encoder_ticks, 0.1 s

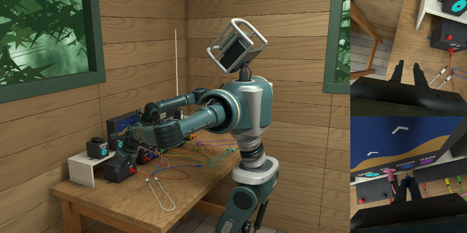R joints 83 -3 -94 61 58 -71 70, 608 68 986, 50 1 -87, 0 -100 -1, 12. L joints 77 89 -93 120 62 -52 41, 435 402 978, 50 0 -87, 1 -100 0, 27. Torso joints 463. Base. Camera -493 1345 1559, 53 -80 -26, -84 -55 -3
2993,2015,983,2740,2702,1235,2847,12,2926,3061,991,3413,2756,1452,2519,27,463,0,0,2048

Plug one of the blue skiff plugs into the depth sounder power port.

2992,2016,985,2731,2703,1240,2838,0,2926,3060,991,3413,2756,1452,2519,27,463,0,0,2048
